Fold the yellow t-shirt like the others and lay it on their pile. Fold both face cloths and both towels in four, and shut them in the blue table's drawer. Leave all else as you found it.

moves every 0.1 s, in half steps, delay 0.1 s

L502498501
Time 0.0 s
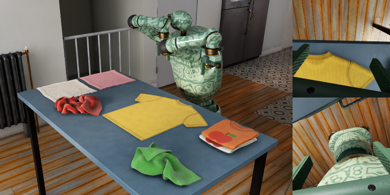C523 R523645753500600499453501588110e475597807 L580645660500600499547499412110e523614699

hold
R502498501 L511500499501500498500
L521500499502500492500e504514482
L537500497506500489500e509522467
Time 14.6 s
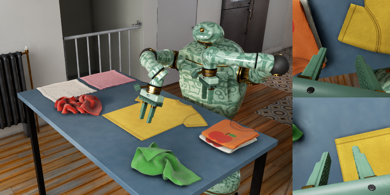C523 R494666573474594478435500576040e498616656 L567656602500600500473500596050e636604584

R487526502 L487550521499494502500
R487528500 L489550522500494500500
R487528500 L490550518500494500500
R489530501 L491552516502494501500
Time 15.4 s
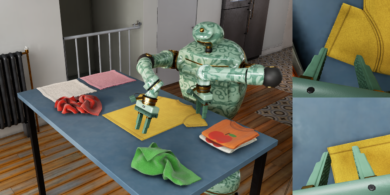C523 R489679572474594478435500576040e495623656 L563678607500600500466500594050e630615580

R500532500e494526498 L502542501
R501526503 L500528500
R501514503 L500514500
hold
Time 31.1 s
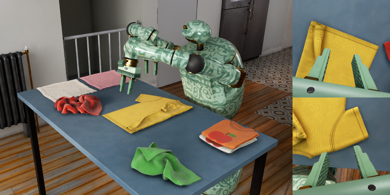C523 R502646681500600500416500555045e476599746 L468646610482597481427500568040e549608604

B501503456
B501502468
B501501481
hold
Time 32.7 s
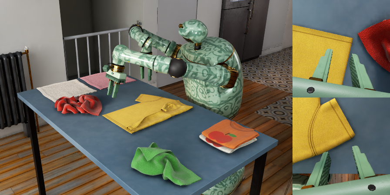C523 R495662692500600500419500558040e478607762 L450662626477596481436500577032e530617612

R493550496500490500500 L485550495496500505500
R492550498500490500500 L485550495497500503500
R496552499500490500500 L487550496497500503500
R498552499499492502500 L489550496497500503500
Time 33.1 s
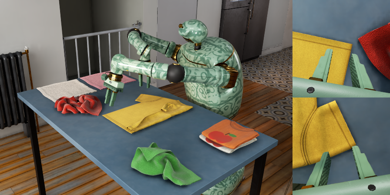C523 R493673691500600501414500552040e476613761 L447673625475594479436500577032e529624612

R500554500 L493552496
R502552501 L495548496499500502500
R502542501 L499540497
R502528501 L500528500
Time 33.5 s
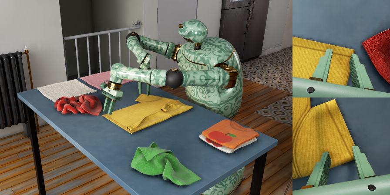C523 R493684691500600500414500550040e474617760 L445683624474594478436500577032e528629611

R502514501 L502514501
hold
hold
hold
R507506498501498498490 L503502497500500500490
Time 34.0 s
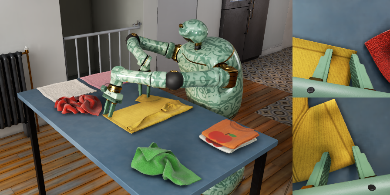C523 R493685691499600500414499550040e474619760 L446685624473594478436500577032e528631611

R509504497501498498490 L504502495500500500490
R509504497500500500500 L504502495
R504504499500500500497
hold
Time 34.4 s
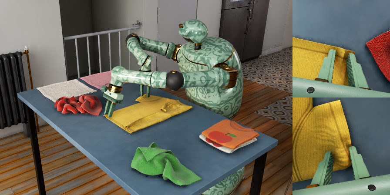C523 R494685690499600500413500550027e474619759 L446685624473594478436500577022e528631610

hold
L501502498500500500503
hold
hold
hold
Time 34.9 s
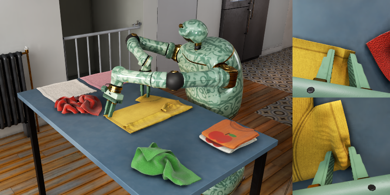C523 R494685690500600500413500550027e474619759 L446685623473594478436500577025e528631610

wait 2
R507504498500500500490 L503502497501500498490
R510504495 L506502494501500498490
L504502495500500500491
hold
R502504501 L501502498500500500504
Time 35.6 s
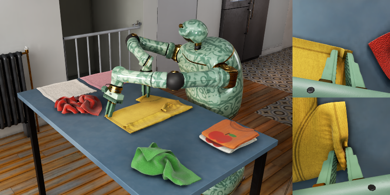C523 R495685690499600500413499550017e474619758 L447685623474594478436500577014e529631609

hold
hold
hold
hold
R508504496501500498491 L506502496500500500491
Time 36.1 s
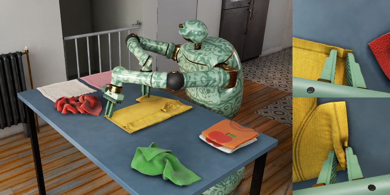C523 R495685690499600500413499550017e474619758 L447685623474594478436500577017e529631609

R512504495501500498491 L509502492500500500491
R509504497500500500495 L507502492500500500492
R504504499500500500500
L501502498500500500495
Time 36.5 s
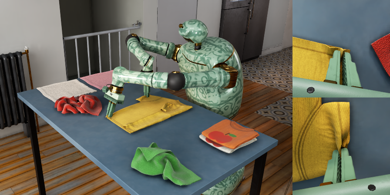C523 R497685689499600500413499550003e474619757 L448685622473594478436500577006e530631607

hold
L500502500
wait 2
R503496499501502498500 L503494499502500501500
R506486496501504498500 L506486496504500501500
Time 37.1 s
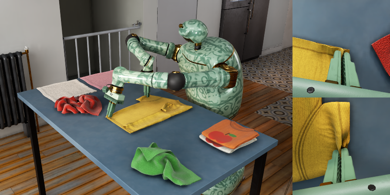C523 R497685689500600500413500550003e474619756 L448685621473594478436500577004e530631607

R509472490500506500500 L507478492505500504500
R514462488500506500500 L511472491506500506500
R515460486500506500500 L512472489506500506500
R518460483500508500500 L513476487506500506500
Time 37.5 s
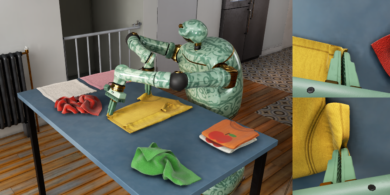C523 R499678686500600500416500554003e475615754 L450680619470594482436494577004e533629602

R519462481500512500500 L512480489507500504500
R519464481500514500500 L512482489509500505500
R519466479500512500500 L510484489507500504500
R520468477500512500500 L510486489506500506500
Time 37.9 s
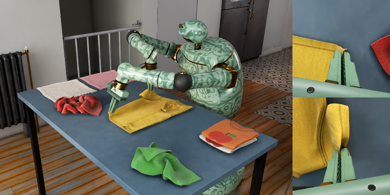C523 R503670682500600500421500561003e476611749 L452677617467593487436488576004e537628596

R521470475500512500500 L510486489506500506500
R523472474500512500500 L510488489506500506500
R524478472500514500500 L513490487507500504500
R525484468500516500500 L513492487507500504500
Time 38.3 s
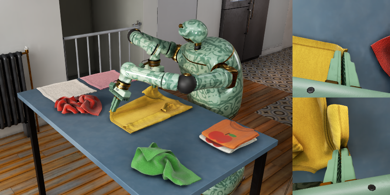C523 R508665676500600501427500568003e478608742 L454674614463592491437482576004e541628591

R529492467500516500500 L513494487506500506500
R529498467497516501500 L513496487506500506500
R529500467497516501500 L513498487506500506500
R529500467500516500500 L510498489507500504500
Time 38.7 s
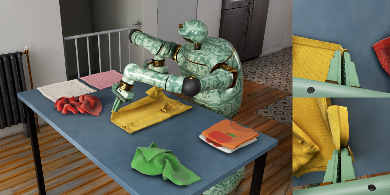C523 R513664670500600500434500576003e480607736 L456673612459591495438476575004e545629587

R530502466500516500500 L510498489507500504500
R530502466500516500500 L510498489505500504500
R529502467500516500500 L509498490504500506500
R527504469501516503500 L506498494506500506500
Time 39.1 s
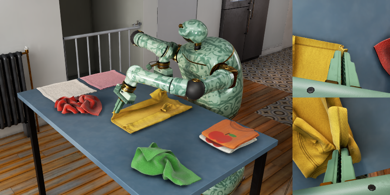C523 R520664662500600501445499584003e484607724 L458673609456590499439470573004e549632583

R526510471503514503500 L506502494507500504500
R526518473503512503500 L506508496505500504500
R523524474505510504500 L505510497503500503500
R521526475505510504500 L503512499503500503500
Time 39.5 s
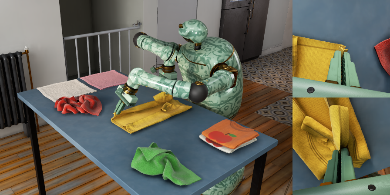C523 R525667656498600504453496588003e488608717 L459675608453588503440466572004e552634581

R520530477505512504500 L503514499505500504500
R519532481507512504500 L503516499505500504500
R516534484509512505500 L499518502
R513532485509510505500 L498520506
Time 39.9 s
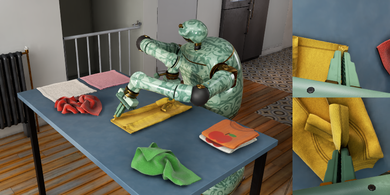C523 R529675651495599511462488592003e494611706 L459679608451587505441463571004e553637579

R509528490510508503500 L496518505
R506520496508506502500 L496512505
R503512499 L499506504
hold
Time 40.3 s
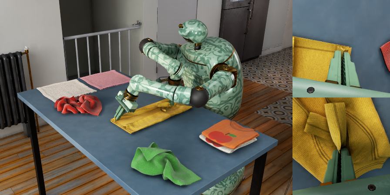C523 R530680649494598516466483592003e497614702 L459682609451587505441463571004e553639580

hold
hold
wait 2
R503498499498502499527 L503498499495500496518
R503496497 L503498497490500493500
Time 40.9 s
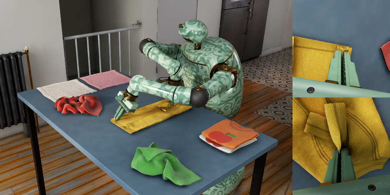C523 R530680649494599516466483593008e496614702 L459682608452588504440464572015e552638580

R501494496496500499500 L505498497487500489500
R501494496496500499500 L505498497489500490500
R503498499496500499500
L502498501496500499500
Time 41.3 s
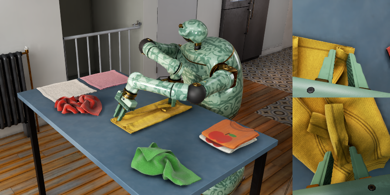C523 R530679648495599514466486593030e496614702 L459682608458591498438473574022e550636582

hold
R500498500
hold
R503498499 L503500497495500496500
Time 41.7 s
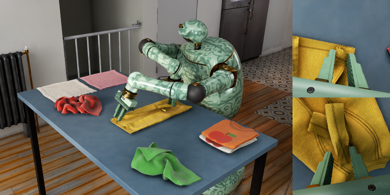C523 R530679648496599513466486593030e496614702 L460682608458591497438474574022e550635582

R505498497498500499500 L506500494490500491500
R506498494494500498500 L509502490485500487500
R507498492492500498500 L513504485480498483500
R507496492492500498500 L516502482478500483500
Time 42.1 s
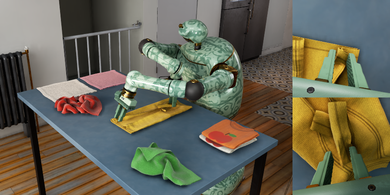C523 R531679647496599510466489593030e496614702 L461682606465593489437485576022e548633584

R509496492492500498500 L519500479478500483500
R509494490490500497500 L523498474483500486500
R509490492490500497500 L526496471489500490500
R506480496490504497500 L528492473496498494500
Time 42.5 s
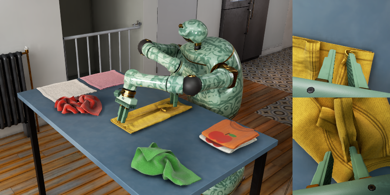C523 R533678645499600503466496594030e494615703 L466682600476594475436504577022e546627586

R503472499492508498500 L528486479
R499466504496512499500 L523476488503498499500
R495462509500512500500 L518468495506496500500
R493460510500512500500 L515464499506496502500
